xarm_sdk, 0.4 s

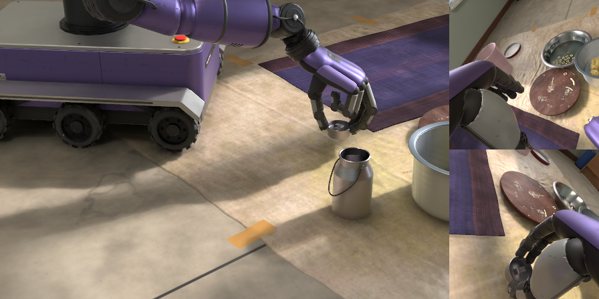R 714 -156 64, 0 0 -100, 100 0 0, 54, tips 27 42 217, 42 121 219, 11 123 219, -17 71 105, -37 70 95. L 774 -34 445, 0 0 -100, -100 0 0, 168, tips 26 18 216, 37 -182 218, 7 -183 219, -22 -184 213, -49 -181 180. Camera 676 -2007 1014, -13 86 -49, 99 14 -3
right.set_servo_cartesian([713.8, -155.5, 64.1, 179.8, 0.1, 89.9])
right.set_gripper_position(273)
right.move_thumb(27.0, 42.4, 217.3)
right.move_index(41.7, 121.5, 219.1)
right.move_middle(11.1, 123.5, 218.8)
right.move_ring(-17.2, 70.5, 104.6)
right.move_little(-36.9, 70.3, 94.8)
left.set_servo_cartesian([774.4, -34.0, 445.0, 179.9, 0.0, -90.0])
left.set_gripper_position(850)
left.move_thumb(26.3, 18.5, 216.2)
left.move_index(36.9, -182.3, 218.3)
left.move_middle(7.0, -182.9, 219.3)
left.move_ring(-21.9, -183.9, 212.8)
left.move_little(-49.0, -180.8, 180.0)

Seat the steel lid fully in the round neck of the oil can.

right.set_servo_cartesian([722.2, -218.9, 125.6, 182.1, 0.0, 89.8])
right.set_gripper_position(197)
right.move_thumb(29.7, 77.2, 207.9)
right.move_index(39.1, 103.5, 215.0)
right.move_middle(10.7, 106.2, 213.6)
right.move_ring(-17.3, 71.6, 99.8)
right.move_little(-37.1, 71.5, 90.1)
left.set_servo_cartesian([774.3, -34.1, 445.0, 179.9, 0.0, -90.0])
